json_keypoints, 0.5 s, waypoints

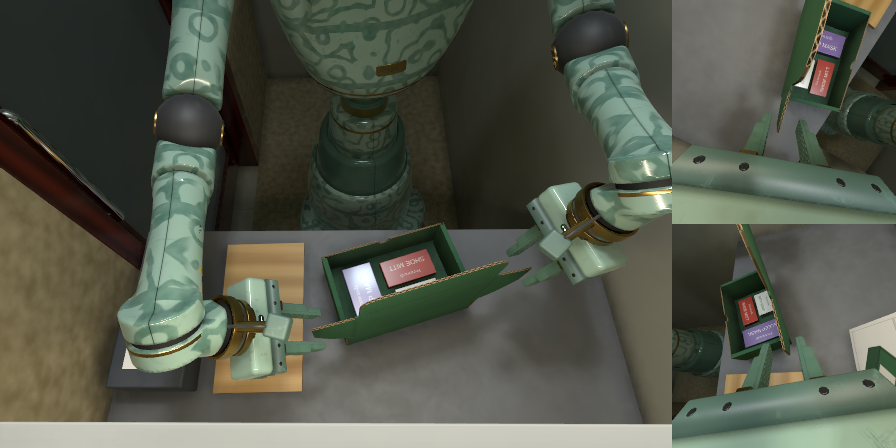R 584 -261 1026, 5 66 -75, 99 -11 -3, 34. L 580 48 1048, 0 -27 -96, -100 -5 2, 35. Base. Camera 708 -246 1597, -43 9 -90, 26 96 -2
{"right": {"points": [578.0, -339.5, 1116.0, 557.0, -257.7, 1026.6, 610.3, -263.6, 1024.8]}, "left": {"points": [580.1, 80.3, 1163.2, 552.3, 47.0, 1048.0, 607.5, 49.7, 1047.1]}, "base": [0.0, 0.0, 0.000]}

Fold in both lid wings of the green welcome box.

{"right": {"points": [578.3, -323.0, 1095.1, 574.8, -242.4, 1005.7, 594.7, -244.6, 1005.1]}, "left": {"points": [580.7, 73.4, 1136.1, 570.2, 41.0, 1020.6, 590.4, 42.0, 1020.3]}, "base": [-0.1, 0.1, 0.000]}
